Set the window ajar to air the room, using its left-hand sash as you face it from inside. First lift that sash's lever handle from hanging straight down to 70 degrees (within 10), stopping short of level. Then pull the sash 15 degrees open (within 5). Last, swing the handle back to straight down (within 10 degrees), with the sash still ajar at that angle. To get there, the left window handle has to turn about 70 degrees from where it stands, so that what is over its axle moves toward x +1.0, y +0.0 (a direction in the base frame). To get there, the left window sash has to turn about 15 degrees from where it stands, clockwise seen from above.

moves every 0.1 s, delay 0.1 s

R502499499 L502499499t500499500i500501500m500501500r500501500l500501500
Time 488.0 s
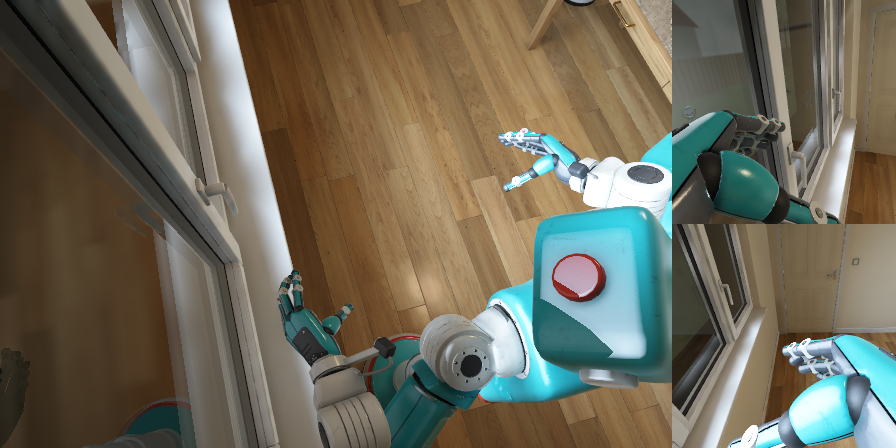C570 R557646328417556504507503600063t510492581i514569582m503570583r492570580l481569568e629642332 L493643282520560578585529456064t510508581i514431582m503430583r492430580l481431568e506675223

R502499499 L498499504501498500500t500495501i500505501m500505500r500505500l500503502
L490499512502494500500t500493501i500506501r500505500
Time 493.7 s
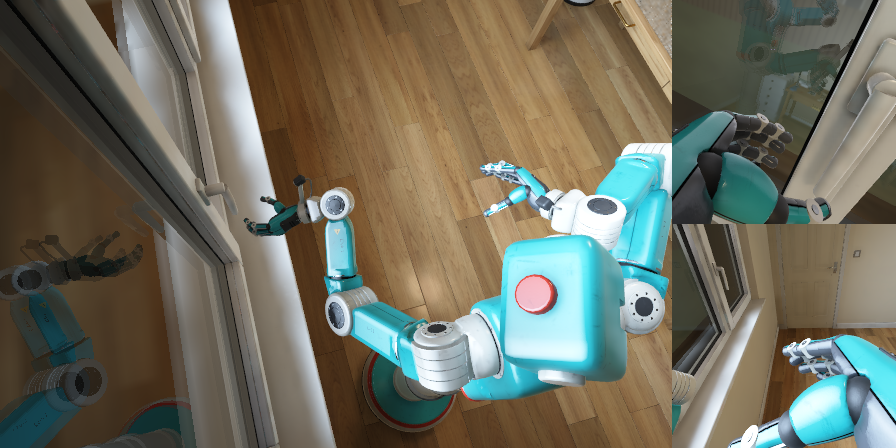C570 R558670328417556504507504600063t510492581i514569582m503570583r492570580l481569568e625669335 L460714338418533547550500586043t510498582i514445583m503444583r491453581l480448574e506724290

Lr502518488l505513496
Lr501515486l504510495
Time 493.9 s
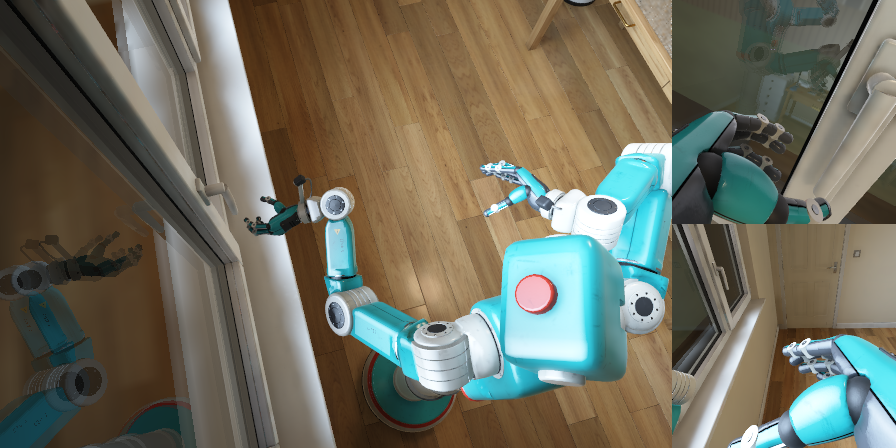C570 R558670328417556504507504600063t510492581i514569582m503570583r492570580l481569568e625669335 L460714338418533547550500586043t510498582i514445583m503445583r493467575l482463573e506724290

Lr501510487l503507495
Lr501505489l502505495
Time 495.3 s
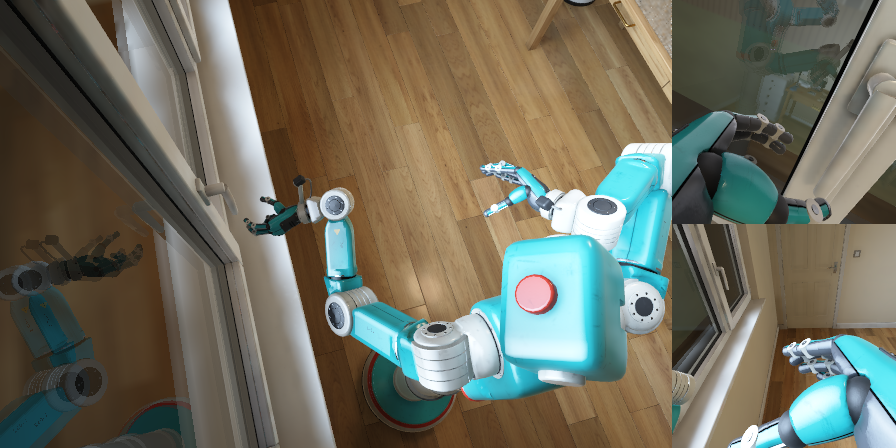C570 R558670328417556504507503600063t510492581i514569582m503570583r492570580l481569568e625669335 L459714338418533547550500586043t509498582i514445583m503445583r494479547l488478551e506724290

L486506507500498499500
L481508511500498499500
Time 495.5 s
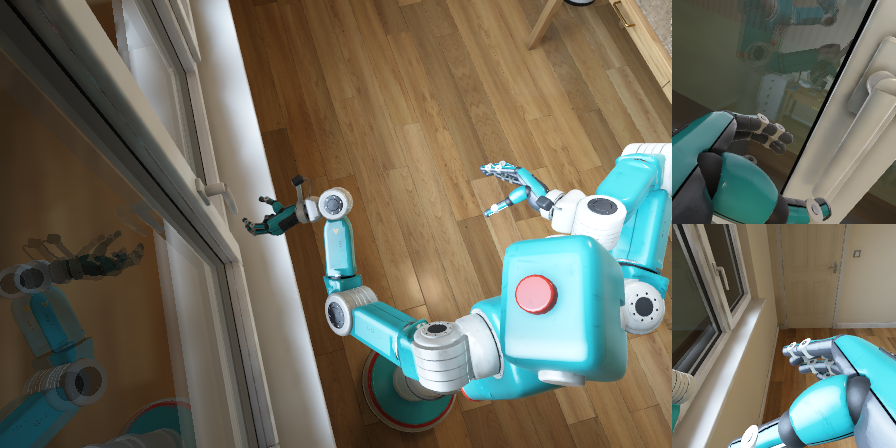C570 R558670328417556504507503600063t510492581i514569582m503570583r492570580l481569568e625669335 L458715338418533547550500587043t509498582i514445583m503445583r494479547l488478551e506723290

L479508511499498499500
L480508510
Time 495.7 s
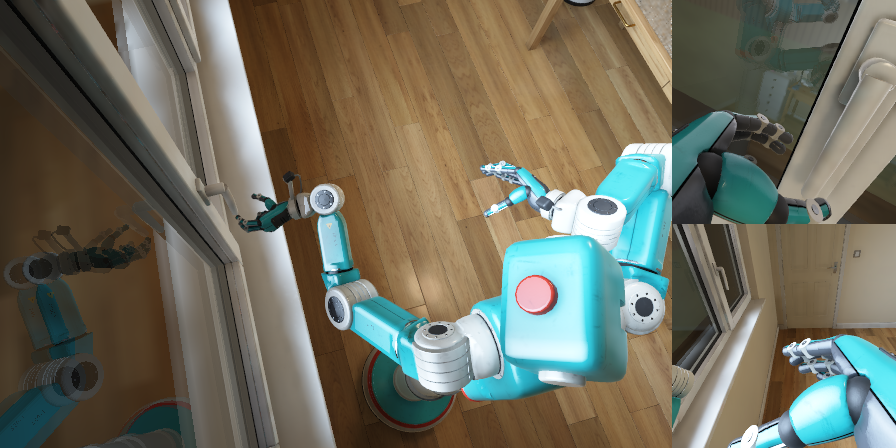C570 R558670328417556504507503600063t510492581i514569582m503570583r492570580l481569568e625669335 L454717341418534546548500588043t509498582i514445583m503445583r494479547l488478551e506721293

L482507508
L486505506
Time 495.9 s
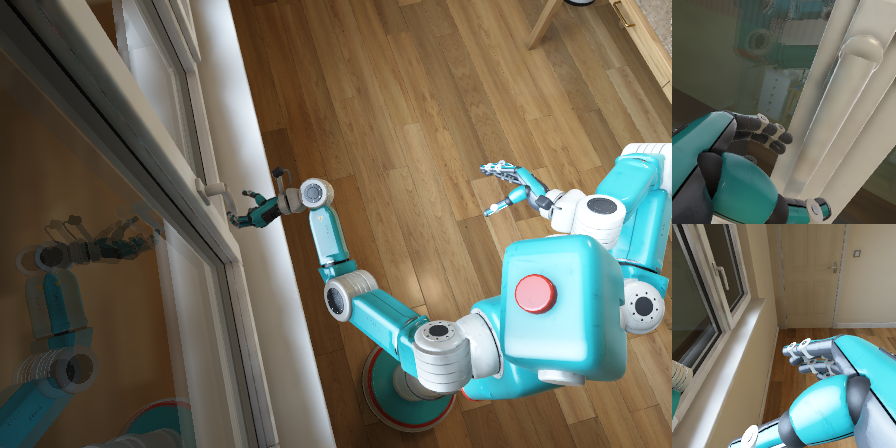C570 R557670328417556504507504600063t510492581i514569582m503570583r492570580l481569568e625669335 L449719344417535544547500588043t509498582i514445583m503445583r494479547l488478551e506718297

L490503504
L496501501
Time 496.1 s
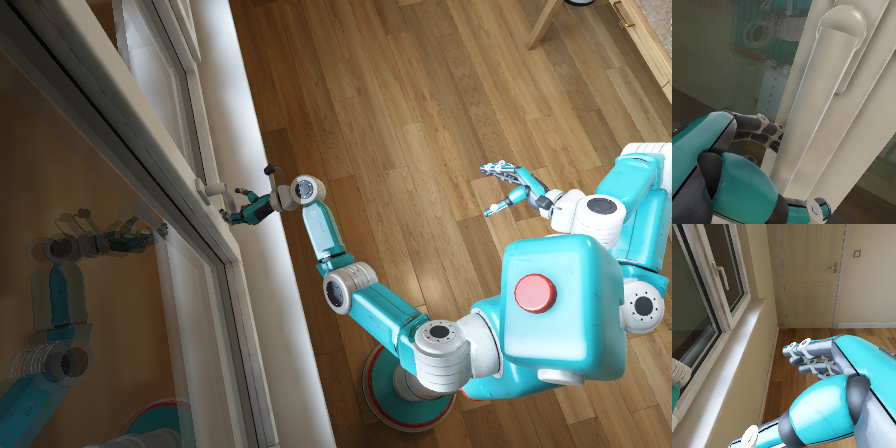C570 R557670328417556504507503600063t510492581i514569582m503570583r492570580l481569568e625669335 L445720346417535544547500588043t510498582i514445583m503445583r494479547l488478551e506715299

L500500499
hold
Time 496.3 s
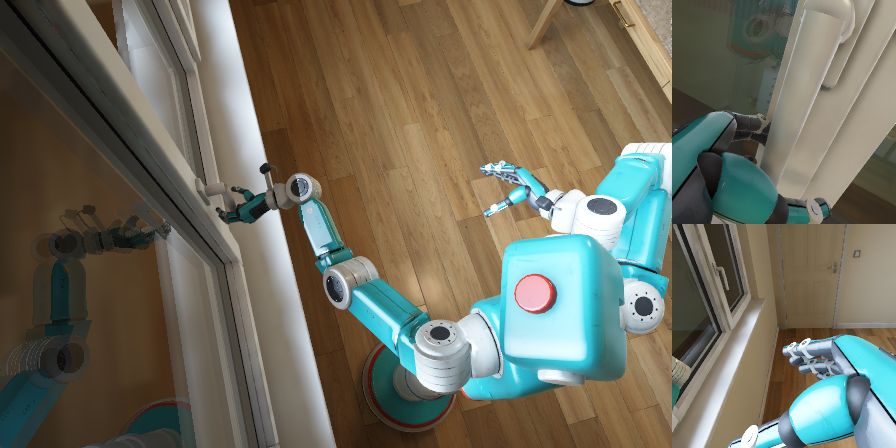C570 R558670328417556504507503600063t510492581i514569582m503570583r492570580l481569568e625669335 L444721346417535544547500588043t510498582i514445583m503445583r494479547l488478551e506713301

hold
L501499498t501492500i500505500m500504500r499501500
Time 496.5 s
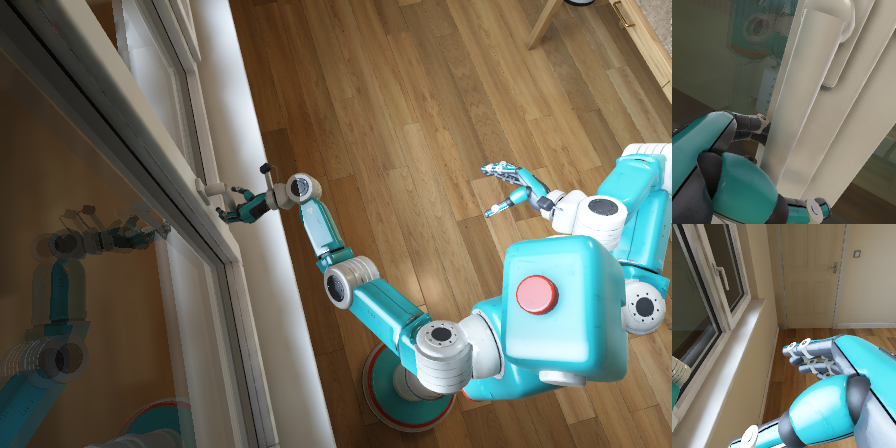C570 R558670328417556504507503600063t510492581i514569582m503570583r492570580l481569568e625669335 L444721346417534544547500588043t510498582i514445583m503445583r494479547l488478551e506713301

Lt503482501i500514500m500514500
Lt504472498i500519497m500519494
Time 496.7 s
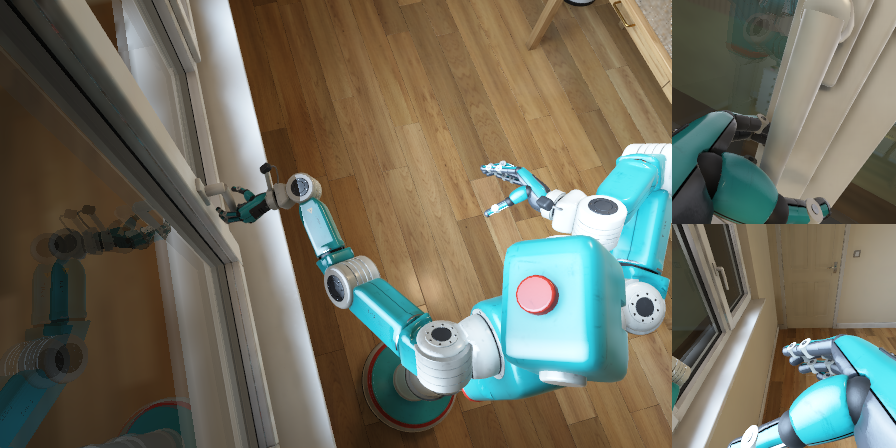C570 R558670328417556504507504600063t510492581i514569582m503570583r492570580l481569568e625669335 L444721346417535544548500588040t510496582i514446583m503446583r494479547l488478551e506713301

Lt504472494i500521492m501520490
Li499518491m501518487r500500501
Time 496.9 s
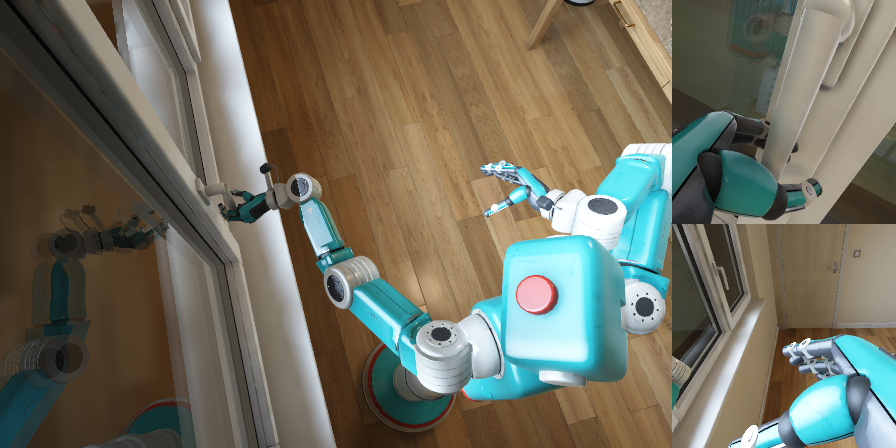C570 R558670328417556504507504600063t510492581i514569582m503570583r492570580l481569568e625669335 L444721346417535544547500588013t512481582i514458582m503458582r493480547l487478551e506713301

Lt501490496i498516488m500516486r501499501
Li498517487m500514486r501498503
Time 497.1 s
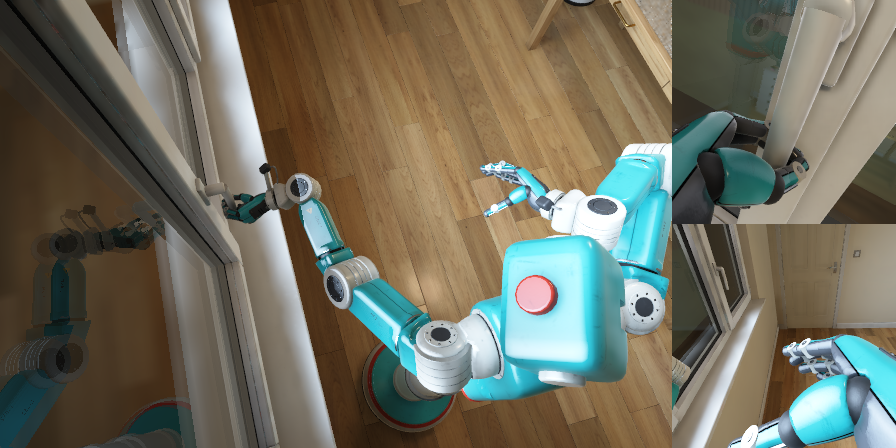C570 R557670328417556504507503600063t510492581i514569582m503570583r492570580l481569568e625669335 L443721346417535544547500588000t513471580i515466579m505466577r493480546l487479550e506713301

Lr501497505
Li499514489r500496508
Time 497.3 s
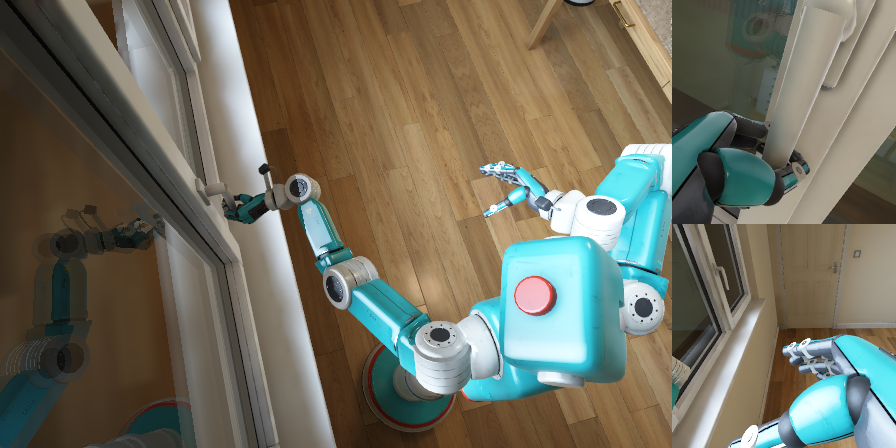C570 R557670328417556504507503600063t510492581i514569582m503570583r492570580l481569568e625669335 L443721346417535544547500588000t512472581i514468577m503468576r494480544l487479550e506713301

Lr499495511
Lm502511488r498494513
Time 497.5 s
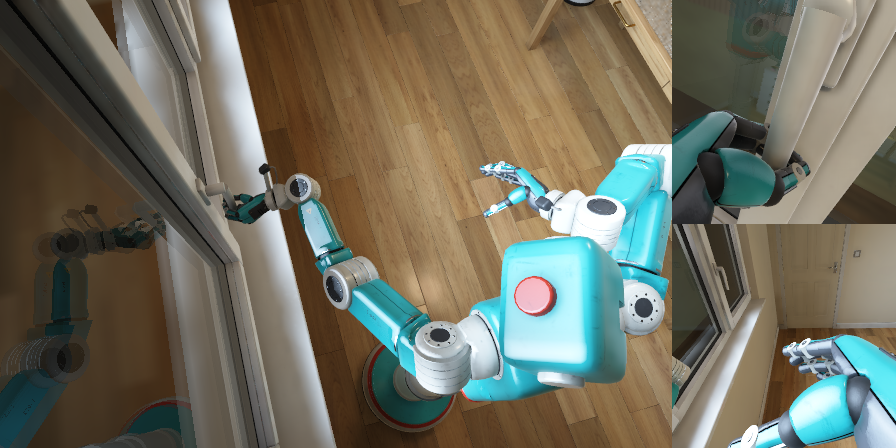C570 R557670328417556504507503600063t510492581i514569582m503570583r492570580l481569568e625670335 L443721346417535544547500588000t512473581i514468577m503468576r495479544l488479550e506713301

Li499513490r497494515
L502499498m502512487r497494515
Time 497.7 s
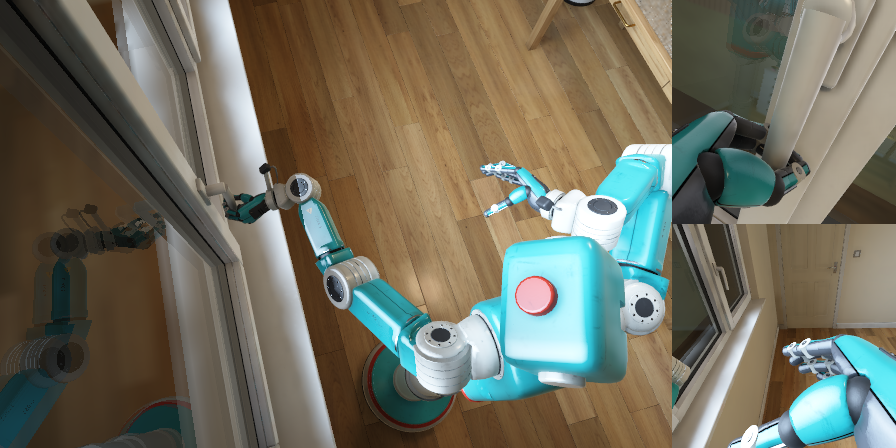C570 R558670328417556504507504600063t510492581i514569582m503570583r492570580l481569568e625670335 L443721346417535544547500588000t512473581i514468577m503467577r495479545l488478550e506713301

L503499495496500499500r498493515
L504499491491500498500r500493514
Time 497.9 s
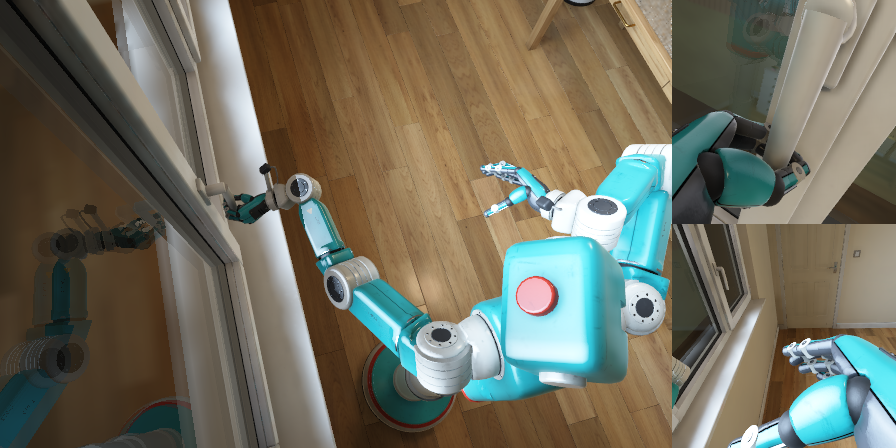C570 R558670328417556504507503600063t510492581i514569582m503570583r492570580l481569568e625670335 L444721346417535544547501588000t512473581i514468577m503467577r492480547l487478551e506713301

L506498485486500497500t503481490i499512491r502494512
L508497479483500496500t503479489r503495510
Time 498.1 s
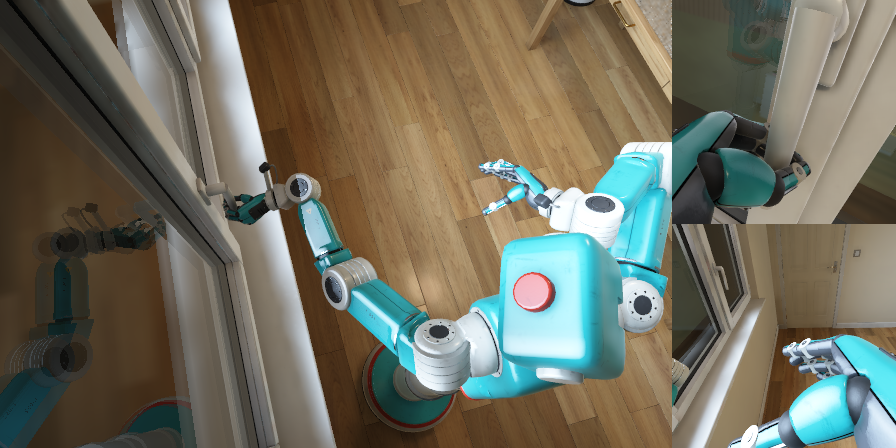C570 R557670329417556504507504600063t510492581i514569582m503570583r492570580l481569568e625669335 L443721345418540541548507588000t512473581i514469577m503468578r491479549l486478552e505714300

L510495474482499495500i499515488m502511486r503496506
L511492471482499495500r503497504
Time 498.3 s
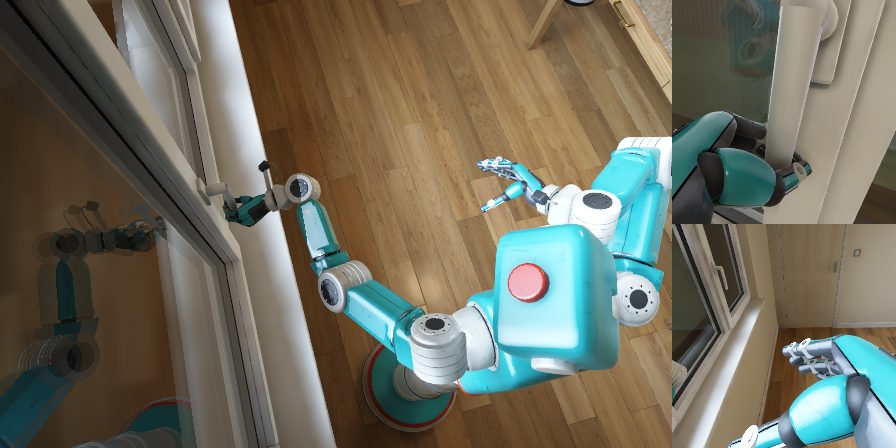C570 R557671330417556504507504600063t510492581i514569582m503570583r492570580l481569568e625669334 L444722343420548536548517586000t513473581i514469577m503468578r494479550l487478551e504716297

L510490471481500495500t501479489r503497501
L510489474481500495500r502499499
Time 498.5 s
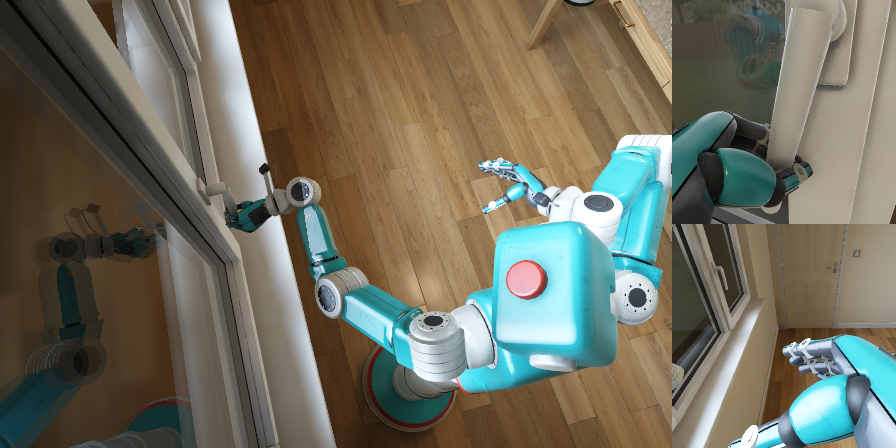C570 R557670329417556504507503600063t510492581i514569582m503570583r492570580l481569568e625668334 L445721339422555528549527583000t513475582i513470577m503468578r496478549l488478551e503718294

L509488478481499496500
R503499498 L509487482481499496500
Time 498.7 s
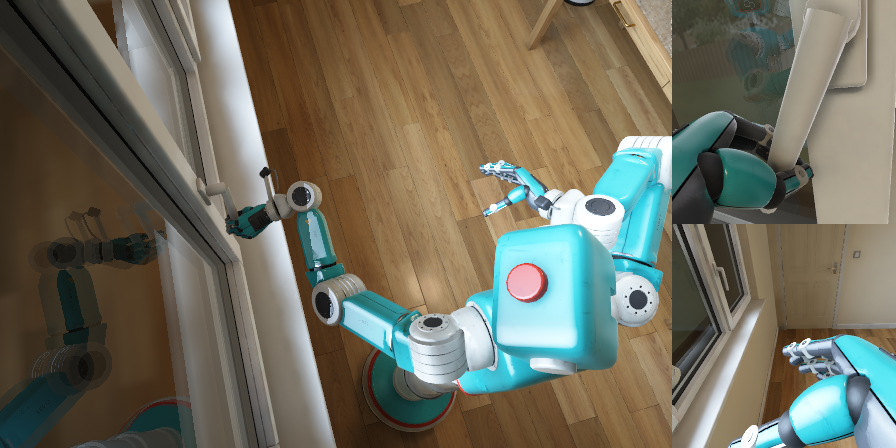C570 R557670328417556504507503600063t510492581i514569582m503570583r492570580l481569568e625668334 L446720335423561520550537578000t513476582i513471576m503469577r497477547l488478550e502718292

L509486484482500495500r495503501
L508485484482500495500r496504501
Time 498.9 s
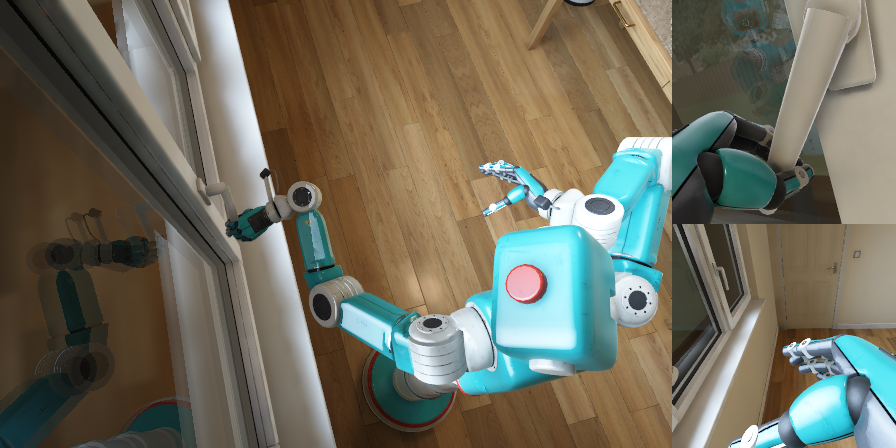C570 R557670328417556504507503600063t510492581i514569582m503570583r492570580l481569568e625668334 L446718332425565511551546573000t513476582i513472576m503469577r497477546l488478550e501718291

L509484485482500495500r495504502
L509483486482499495500r496502502
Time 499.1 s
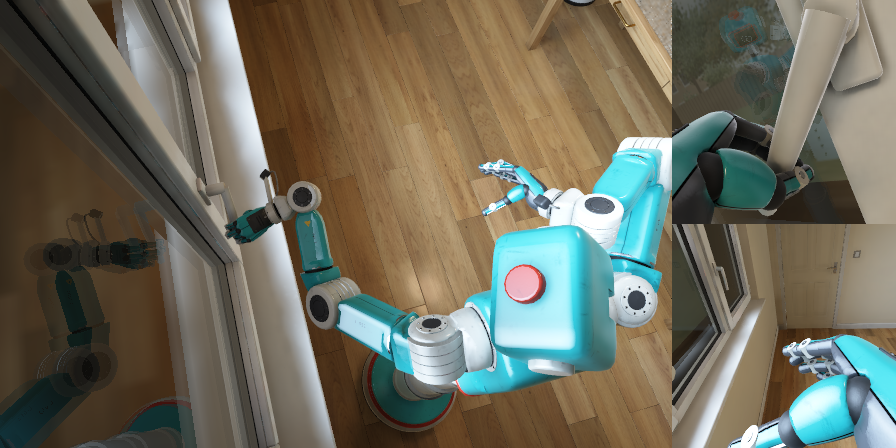C570 R557670328417556504507503600063t510492581i514569582m503570583r492570580l481569568e626668334 L447716330428569502553554566000t512477582i513472576m503469577r494480547l487479551e500717290

L508483487481499495500
L508482488481500495500r499499502e501493511
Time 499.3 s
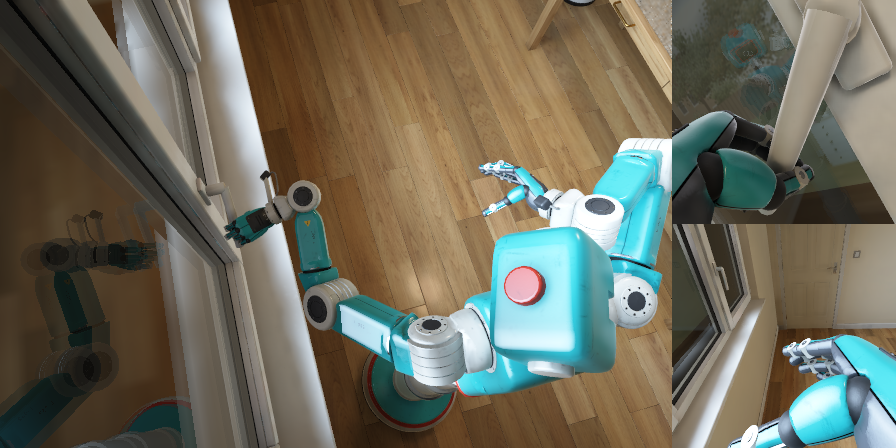C570 R557670328417556504507503600063t510492581i514569582m503570583r492570580l481569568e626669334 L447714328430571492555560558000t512477582i513472576m503469577r491481547l486479551e499716290

L508481489482500495500e504495513
L507481491483500496500e506495514
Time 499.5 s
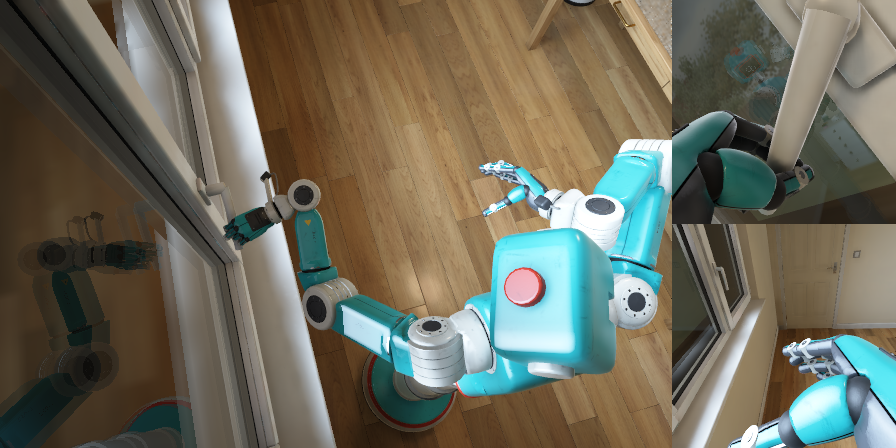C570 R557670328417556504507503600063t510492581i514569582m503570583r492570580l481569568e626669334 L448712326433572482557566549000t512477582i513472576m503469577r491481547l486479551e498715290

L507483493485500496500r504498500e505494514
L506485494488500497500r505496500e505495513
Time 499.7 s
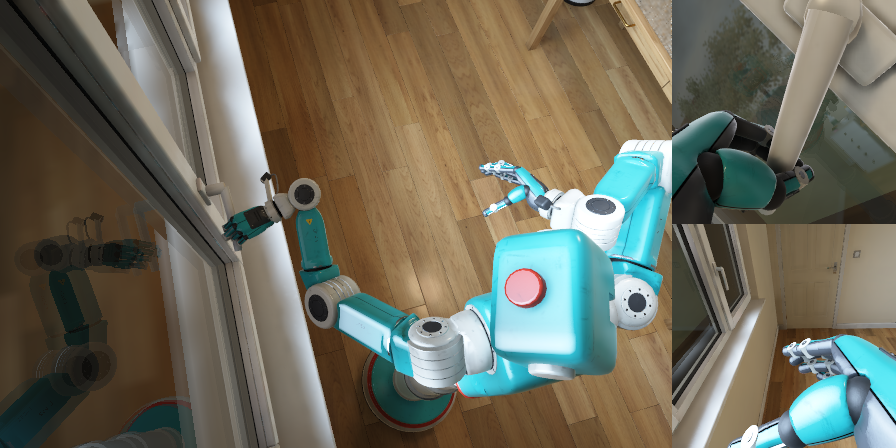C570 R557670328417556504507503600063t510492581i514569582m503570583r492570580l481569568e626669334 L448709324435571474559570541000t512477582i513472575m503469577r491481547l486479551e499715291

L506488496493499499500r504495500
Lr502496502
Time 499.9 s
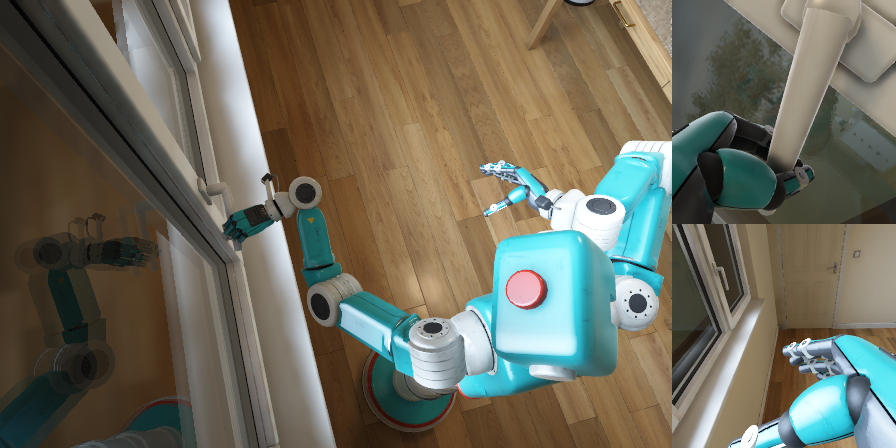C570 R558670328417556504507503600063t510492581i514569582m503570583r492570580l481569568e626669334 L449708324436570468560572535000t512477582i513473575m503469577r495478545l487478550e500715292

L503493497500500500500r501498504
Lr499502505
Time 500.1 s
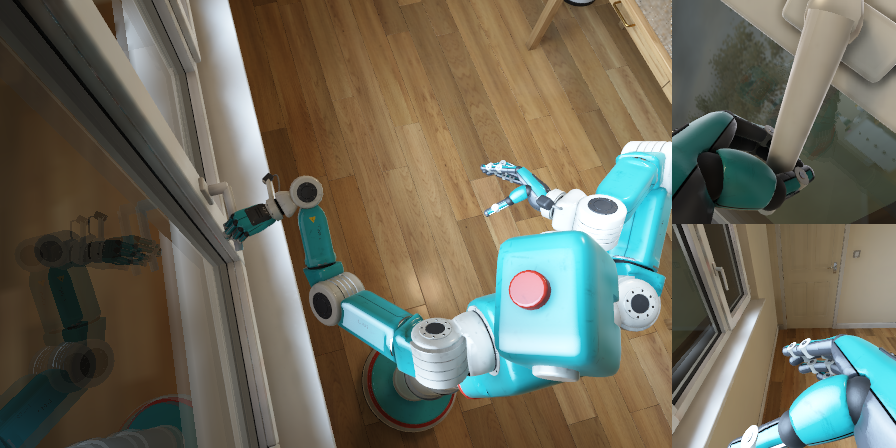C570 R558670328417556504507503600063t510492581i514569582m503570583r492570580l481569568e626669334 L449707324436569467560572534000t512477582i513473575m503469576r497476545l488478550e500715293

hold
hold
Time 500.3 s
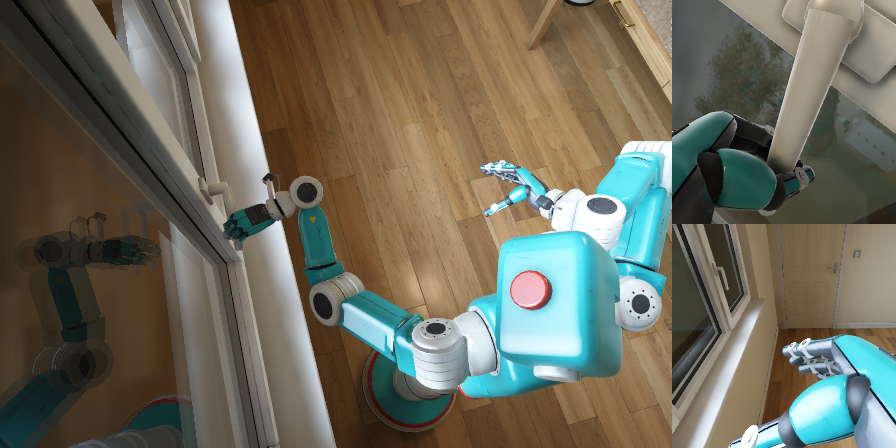C570 R558670328417556504507503600063t510492581i514569582m503570583r492570580l481569568e626669334 L449707324436569467560572534000t512477582i513473575m503470576r496477546l488478550e500715293

L503493497r496503502
L504492497r495503502
L510492498501501500500r495503503e508502508
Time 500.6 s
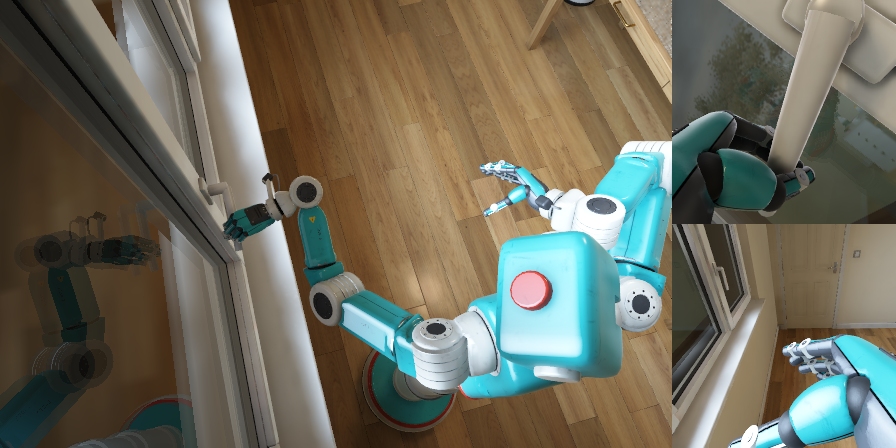C570 R557670328417556504507503600063t510492581i514569582m503570583r492570580l481569568e625669334 L449707324436569467561572534000t512478582i513473575m503470576r495479546l488478550e500715293

L519493499501503500500e512508508
L529496502501506500500r501500503e517513507
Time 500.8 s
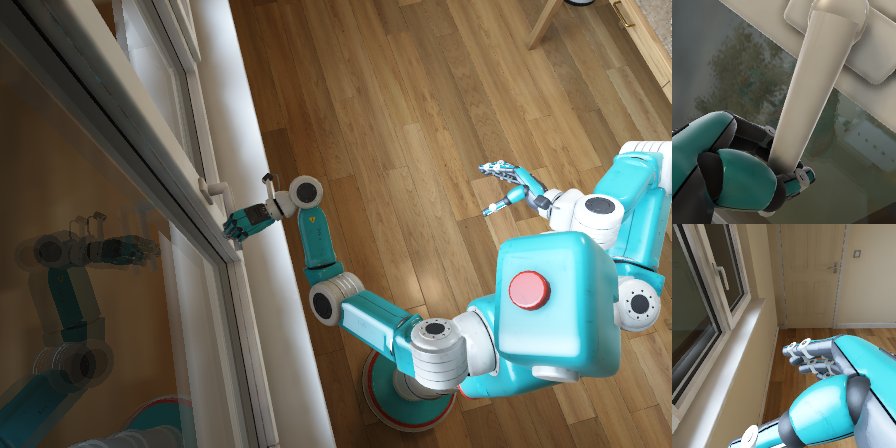C570 R557670328417556504507503600063t510492581i514569582m503570583r492570580l481569568e626669334 L449707324436569467561572533000t512478582i513474575m503470576r491481547l486479551e501716293

L537498503501508500500r504498503e521516506
L540499502501508500500e524517505
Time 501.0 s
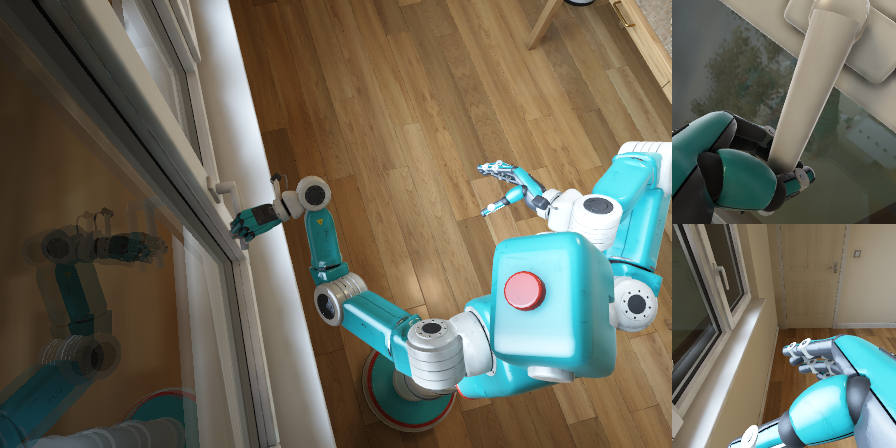C570 R557670328417556504507503600063t510492581i514569582m503570583r492570580l481569568e626669334 L453707324435570470562572531000t512478582i513473575m503469576r491481547l486479551e505720294

L538500501500508500500r502498501e526516505
L534500500500508500500r501497502e528515504
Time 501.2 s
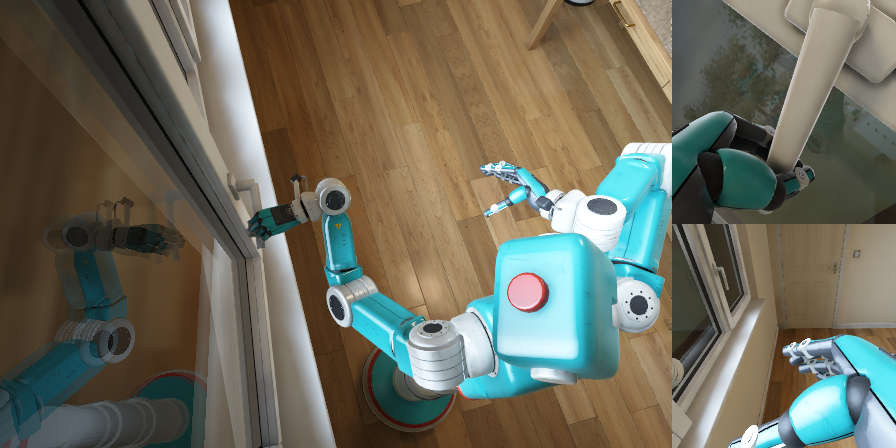C570 R558670328417556504507503600063t510492581i514569582m503570583r492570580l481569568e627670334 L462707325433570475564572527000t512477582i513473575m503469576r494480546l487479551e510724294

L531498499500508500500r501497503e524512502
L525498498500507500500r501497505
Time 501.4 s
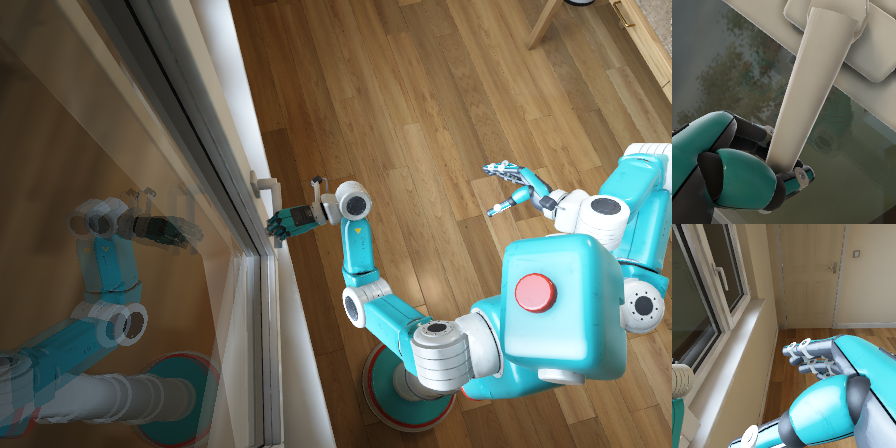C570 R559670328417556504507503600063t510492581i514569582m503570583r492570580l481569568e626669334 L470707325431569479565572523000t512477582i513473575m503470576r494479545l487479550e516728294

L519498498500505500500r500498508
L511498498r498499510
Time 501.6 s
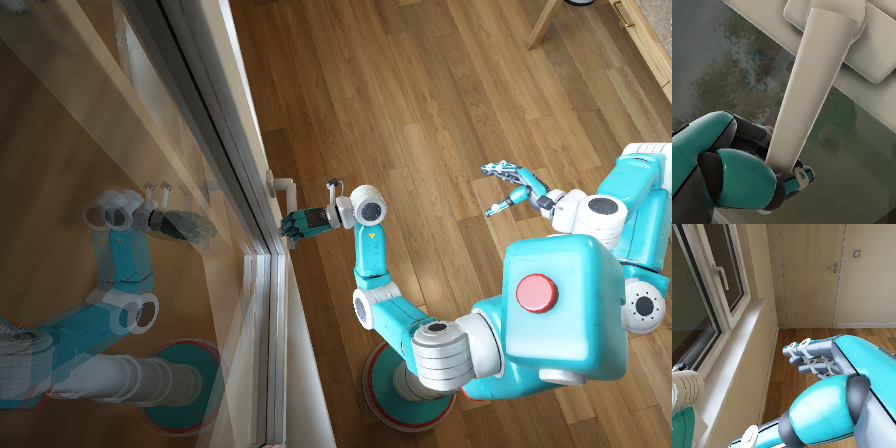C570 R558670328417556504507504600063t510492581i514569582m503570583r492570580l481569568e625669335 L475707325430569483566572520000t512477582i513473575m503470576r495478544l488479550e519730293

hold
hold
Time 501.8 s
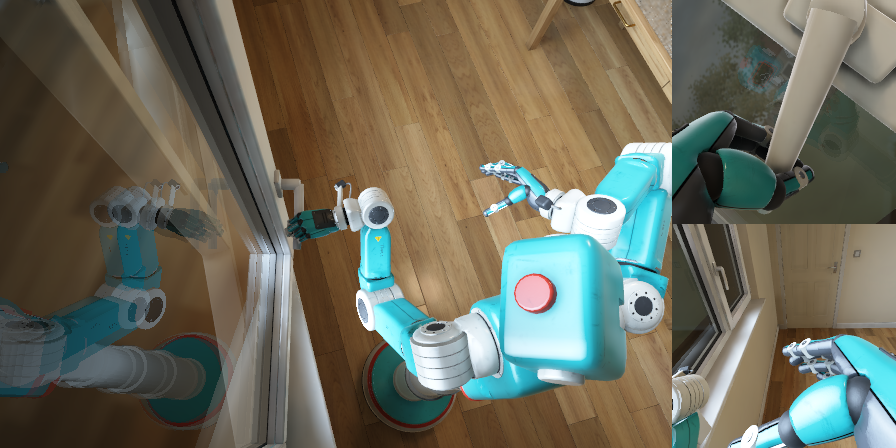C570 R557670328417556504507504600063t510492581i514569582m503570583r492570580l481569568e625669335 L478707325430569484567572518000t512477582i513473575m503469576r495479545l488478550e521731293

hold
hold
hold
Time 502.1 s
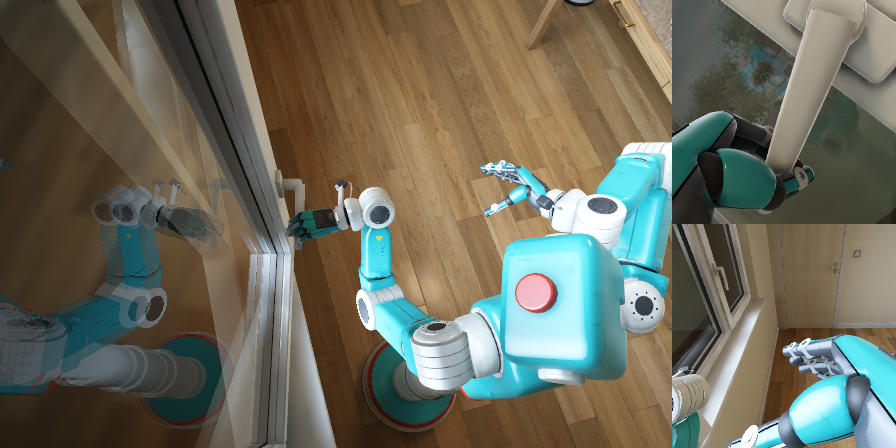C570 R558670328417556504507503600063t510492581i514569582m503570583r492570580l481569568e625669335 L478707325430569484567572518000t512477582i513473575m503469576r494480546l487478551e521731293

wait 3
L500503500505500500500
L500507501510500500500
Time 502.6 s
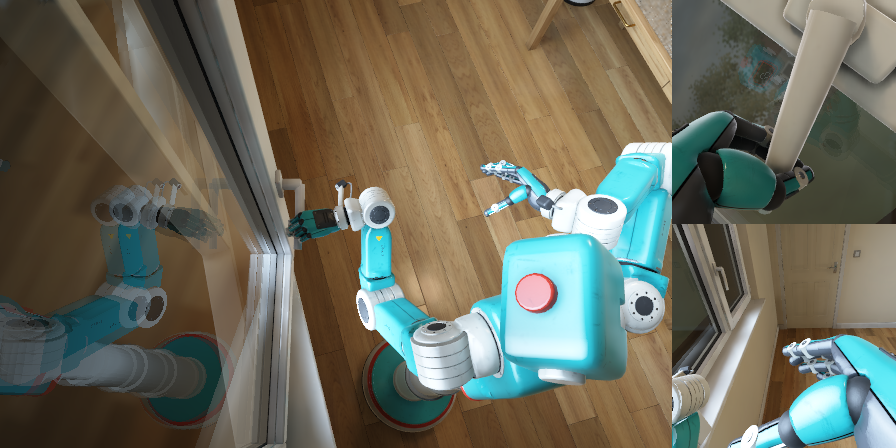C570 R558670328417556504507503600063t510492581i514569582m503570583r492570580l481569568e625669335 L478707325430569484567572519000t512477582i513473575m503469576r494480546l487478551e520731293

L501512504514501499500r501500501
L500517507518501499500t502477489i500513488r501502502
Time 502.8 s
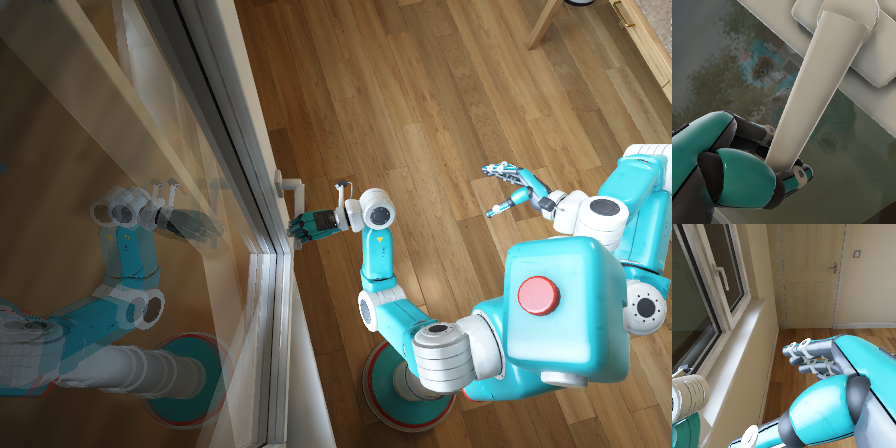C570 R558670327417556504507503600063t510492581i514569582m503570583r492570580l481569568e625669335 L478708325429570490567570525000t512476582i513472575m503468576r493479546l487478551e521731293

L499519509519500500500r502503503
L498519512519500500500
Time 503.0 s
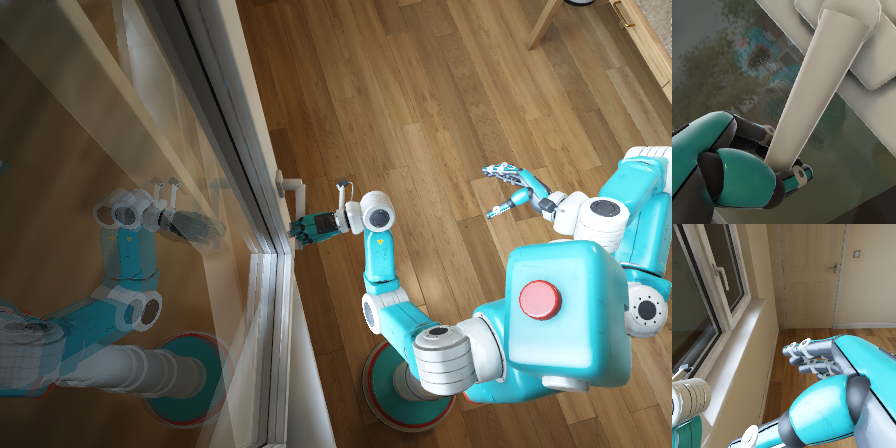C570 R558670327417556504507503600063t510492581i514569582m503570583r492570580l481569568e625670335 L478711326430571500567566534000t512476582i513472575m503469576r494479544l488479550e523731293

L499518514519500499500i500514487r501503506
L499517515519500500500r499502508
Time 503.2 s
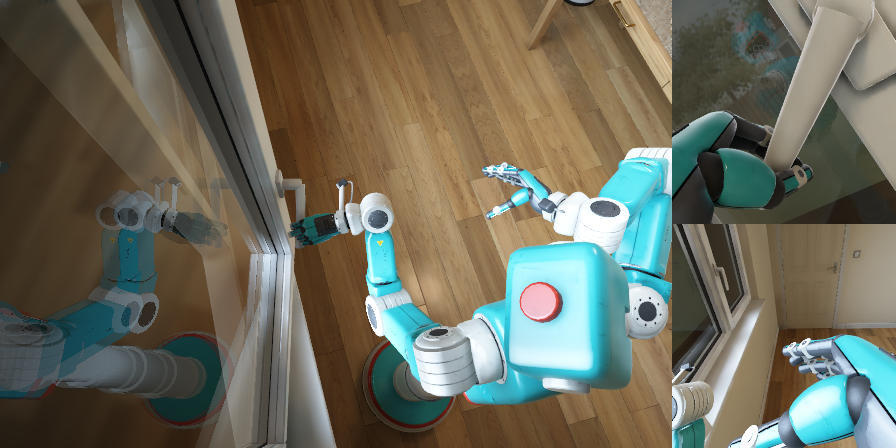C570 R558670327417556504507503600063t510492581i514569582m503570583r492570580l481569568e625670335 L478713328430571510567561542000t512476582i513472575m503469576r495480544l488479550e524732292

L499516517519500500500
L499515518519500500500
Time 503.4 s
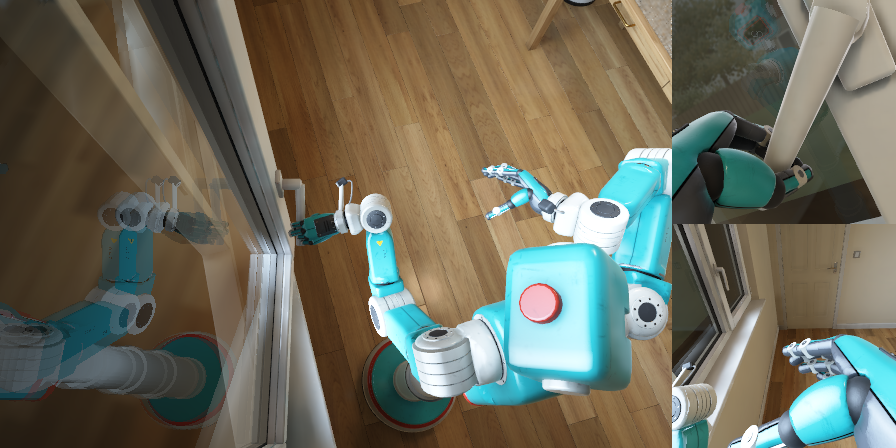C570 R558670327417556504507503600063t510492581i514569582m503570583r492570580l481569568e625670335 L478716331430569519567554550000t512476582i513472575m503469576r495481545l488479550e526733292

L500512518519500500500e500500499
L500511518518500500500e494500498
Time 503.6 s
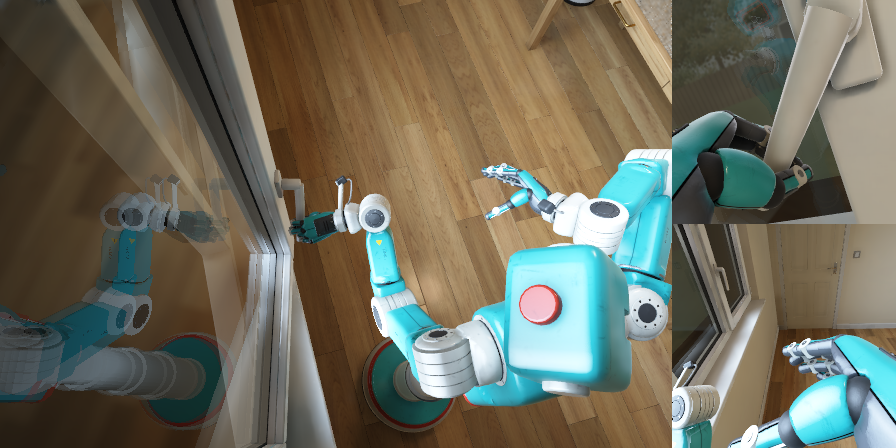C570 R558670327417556504507503600063t510492581i514569582m503570583r492570580l481569568e625670335 L478718334430566529568546557000t512476582i513472575m503468576r494482545l487479551e527733293

L500509519518500500500e493499499
L501508519519500500500e494498500
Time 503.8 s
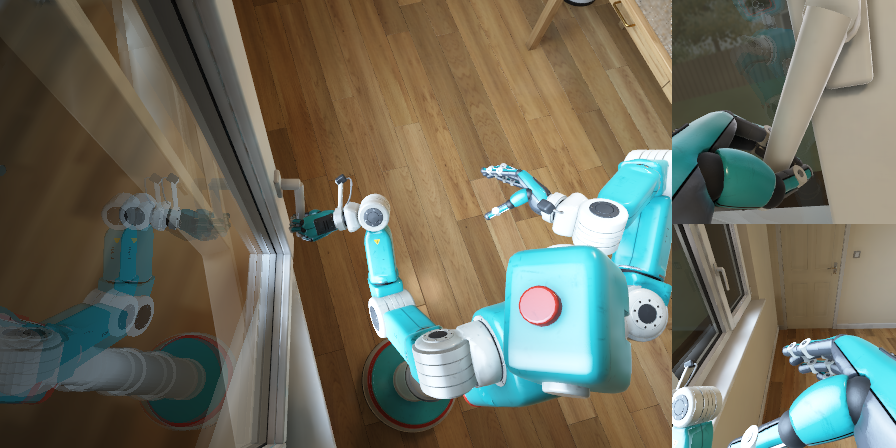C570 R558670327417556504507503600063t510492581i514569582m503570583r492570580l481569568e625670335 L478720336431562537568538563000t512476582i513472575m503468576r494482545l487479551e526733292

L501506520519500500500e494498500
L502504520519500500500e494497501
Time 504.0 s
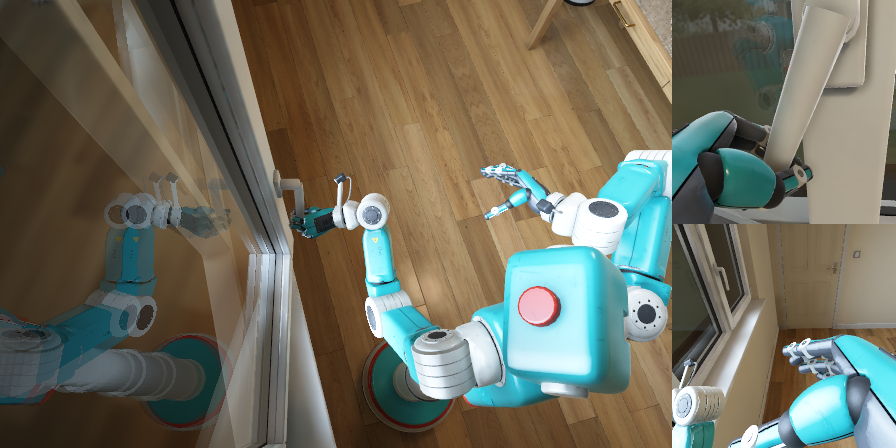C570 R557670327417556504507503600063t510492581i514569582m503570583r492570580l481569568e625670335 L478721339431556545568529567000t512476582i513472575m503468576r494482545l487479551e524732292

L502503520519500500500e494497502
L502501520518500500500r500496503e494496502
